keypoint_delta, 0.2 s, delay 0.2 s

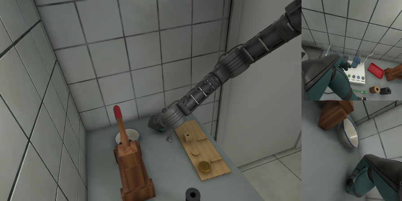R -17 632 687, 22 85 48, -91 0 41, 7, tips 15 31 124, 15 62 126, 6 44 74, -10 40 66. L 192 266 12, -10 74 67, 75 -38 54, 96, tips 15 12 123, 21 -106 124, 4 -106 125, -13 -107 122. Base. Camera 648, -6 55 83, 99 10 0

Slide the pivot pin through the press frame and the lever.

R502486496490499506503499499t502517494i503484494m500500495r500500495 B500500500
